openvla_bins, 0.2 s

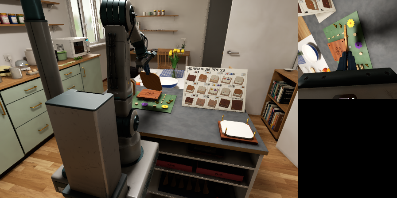R -5 -167 1043, 25 68 69, -48 70 -52, 3. Base. Camera 560, -1 -91 -42

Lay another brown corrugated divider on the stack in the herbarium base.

164 136 106 141 142 122 0 128 128 128
